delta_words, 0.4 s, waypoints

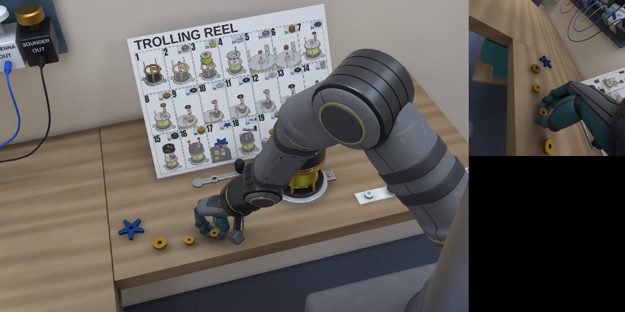R -86 825 621, 0 100 0, -85 0 52, 11, tips 13 26 104, 20 50 105, 6 51 105. Base. Camera 1658, -4 70 71, 100 6 0

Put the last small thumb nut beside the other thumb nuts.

R right 0 open 6t500497500i500504500m500504500 B500500500
